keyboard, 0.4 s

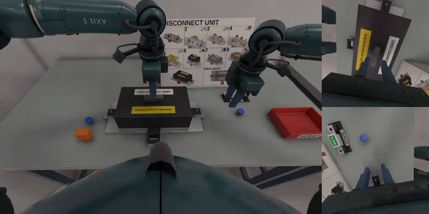R 243 343 321, 0 100 0, 1 0 -100, 32. L -26 311 338, 0 100 0, -2 0 100, 34. Base. Head 0 50. Camera 458, 0 77 64, 100 0 0

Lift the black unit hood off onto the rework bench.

L> a1 f17 s1
